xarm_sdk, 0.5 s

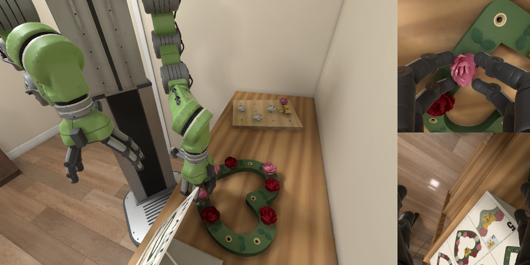R 387 -107 208, 0 0 -100, 31 95 0, 126, tips 18 -74 147, 18 74 147, -18 74 147, -18 -74 147. L 463 92 48, 0 0 -100, -41 91 0, 21, tips 19 19 145, 18 -19 145, -18 -19 145, -18 18 145. Base. Camera 773 -41 512, -73 34 -58, 48 87 -8
right.set_servo_cartesian([387.1, -107.3, 208.5, 179.8, 0.0, 162.0])
right.set_gripper_position(850)
right.move_thumb(18.4, -73.8, 146.7)
right.move_index(18.4, 73.7, 146.7)
right.move_middle(-18.4, 73.7, 146.7)
right.move_ring(-18.4, -73.7, 146.7)
left.set_servo_cartesian([463.1, 92.2, 48.4, 180.0, -0.2, -155.8])
left.set_gripper_position(143)
left.move_thumb(18.5, 18.6, 145.2)
left.move_index(18.4, -18.6, 145.2)
left.move_middle(-18.4, -18.7, 145.3)
left.move_ring(-18.4, 18.3, 144.8)
base.move(0.0, 0.0, 0.0)

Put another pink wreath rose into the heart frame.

right.set_servo_cartesian([387.2, -107.0, 208.5, 179.9, 0.0, 162.0])
left.set_servo_cartesian([463.0, 92.5, 48.3, 179.9, -0.2, -155.8])
left.set_gripper_position(272)
left.move_thumb(18.5, 30.2, 146.3)
left.move_index(18.4, -31.1, 146.4)
left.move_middle(-18.4, -31.3, 146.5)
left.move_ring(-18.4, 29.3, 146.2)
